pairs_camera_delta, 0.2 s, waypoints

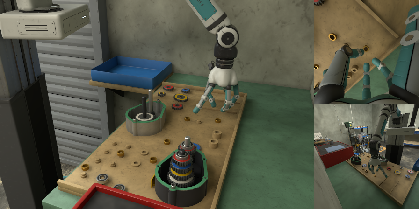R 228 4 1027, 0 90 43, 77 27 -57, 31, tips 0 -24 147, 113 -37 129, 14 19 146, -14 19 147, -109 -35 133. Base. Camera 527, 0 -90 -43

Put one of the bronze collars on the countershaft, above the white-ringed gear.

position x=-1 y=+17 z=+9 grip=-1 thumb thumb_x=+0 thumb_y=+0 thumb_z=+0 index index_x=+0 index_y=-1 index_z=+0 middle middle_x=-1 middle_y=+0 middle_z=+0 ring ring_x=+0 ring_y=+0 ring_z=+0 little little_x=-4 little_y=-1 little_z=-4 | base forward=+0 left=+0 turn_left=+0.0
